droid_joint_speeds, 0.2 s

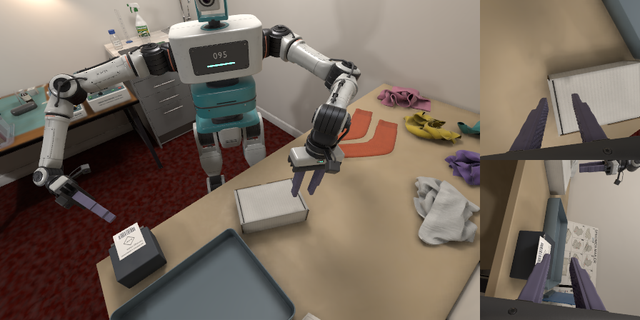R joints 84 73 -127 62 -156 -67 150, 534 -426 133, 60 77 -22, 22 10 97, 35. L joints 79 28 -72 68 81 -95 39, 575 172 128, 0 -11 -99, 0 -99 11, 42. Torso joints 366. Base. Camera 935 -40 676, -70 6 -71, 17 98 -8

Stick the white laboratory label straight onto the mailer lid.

[-0.02, -0.05, -0.01, -0.15, -0.03, -0.13, 0.01, 0.73, 0.01, 0.01, 0.01, 0.00, -0.03, 0.01, 0.11, 0.67, 0.000, 0.000, 0.000, 0.00]
